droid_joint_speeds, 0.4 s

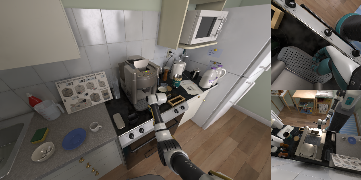R joints 32 4 77 8 -87 164, 632 -276 960, 83 22 -51, -48 -16 -86, 15, tips 15 32 124, 24 62 125, 6 63 125, -10 40 66, -21 39 59. Torso joints 457. Base. Camera 86 -38 1576, 79 -14 -60, -18 -98 -1

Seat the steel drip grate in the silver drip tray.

[0.04, -0.02, -0.10, -0.02, 0.06, -0.01, 0.86, 0.000, 0.000, 0.000, 0.000, 0.000, 0.000, 0.000, 0.000, 0.000, 0.000, 0.000, 0.000, 0.000, 0.000, 0.000, 0.000, 0.000, 0.000, -0.002]
